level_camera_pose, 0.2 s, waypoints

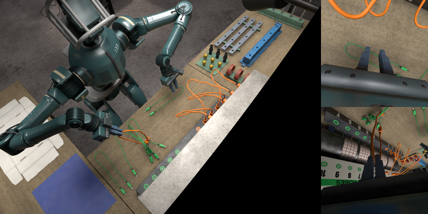R -252 799 346, 55 83 6, -15 3 99, 5. L -5 997 699, 27 94 -21, -61 0 -79, 22. Base. Camera 1134, -8 86 50, 100 9 0
R437700337555583506485503599005 L499749425527594479439500421022 B500500500

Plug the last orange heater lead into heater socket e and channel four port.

R437690336562578507507486599006
